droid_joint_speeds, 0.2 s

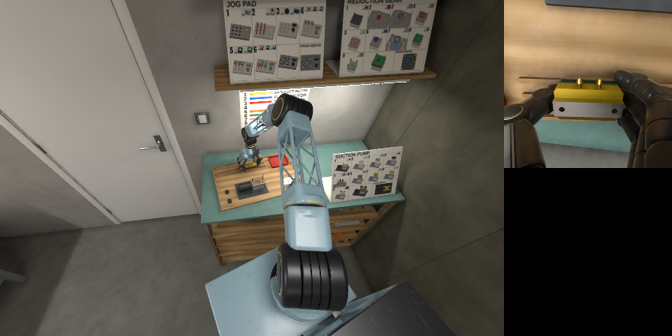R joints 29 73 23 72 -32 41 -77, 829 -214 914, 0 2 -100, 17 99 2, 83, tips 0 -54 176, 30 46 178, 0 52 178, -30 44 178. Torso joints 766. Camera 10 169 1915, 59 -29 -75, -44 -90 0

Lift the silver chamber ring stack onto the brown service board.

[0.00, 0.00, 0.00, 0.00, 0.00, 0.00, 0.00, 0.37, 0.000, -0.033, 0.000, 0.000, 0.051, 0.000, 0.000, 0.026, 0.000, 0.000, 0.056, 0.000, 0.000]
